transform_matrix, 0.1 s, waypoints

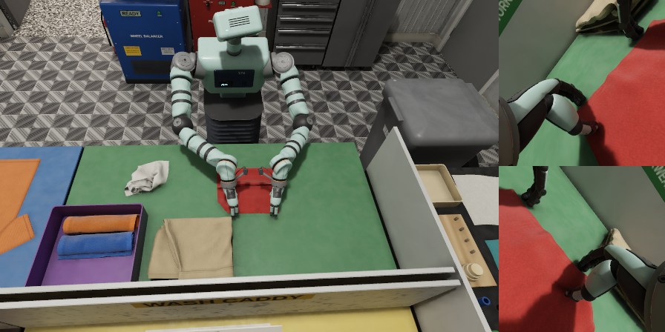R 713 -30 813, 2 0 -100, 100 9 2, 44, tips 13 11 104, 18 68 105, 4 68 105. L 718 136 813, 2 0 -100, -99 13 -2, 44, tips 13 -11 104, 18 -68 105, 3 -68 105. Base. Camera 1300 -66 1953, -57 9 -81, 8 100 5
right matrix: -0.087 0.996 0.016 0.713 0.996 0.087 0.004 -0.030 0.003 0.017 -1.000 0.813; gripper: 0.044; thumb: 0.013 0.011 0.104; index: 0.018 0.068 0.105; middle: 0.004 0.068 0.105
left matrix: -0.129 -0.991 0.019 0.718 -0.992 0.129 0.000 0.136 -0.003 -0.018 -1.000 0.813; gripper: 0.044; thumb: 0.013 -0.011 0.104; index: 0.018 -0.068 0.105; middle: 0.003 -0.068 0.105
base: 0.000 0.000 0.000

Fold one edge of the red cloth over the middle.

right matrix: -0.087 0.996 0.017 0.714 0.996 0.087 0.002 -0.030 0.000 0.017 -1.000 0.810; gripper: 0.042; thumb: 0.013 0.014 0.104; index: 0.018 0.067 0.105; middle: 0.004 0.067 0.105
left matrix: -0.129 -0.991 0.018 0.718 -0.992 0.129 0.001 0.136 -0.003 -0.017 -1.000 0.810; gripper: 0.042; thumb: 0.013 -0.014 0.104; index: 0.018 -0.067 0.105; middle: 0.003 -0.066 0.105
